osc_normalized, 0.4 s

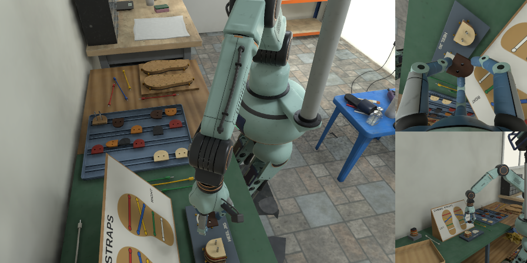R 344 457 142, 0 1 -100, 100 -4 0, 42, tips 0 -28 146, 26 15 146, -25 15 146. Base. Camera 460 800 797, -18 -70 -69, -97 24 0

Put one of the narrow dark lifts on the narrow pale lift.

[-0.062, 0.242, -0.104, 0.000, 0.000, 0.000, 0.62, 0.000, 0.000, 0.000, 0.000, 0.000, 0.000, 0.000, 0.000, 0.000, 0.000, 0.000, 0.000]
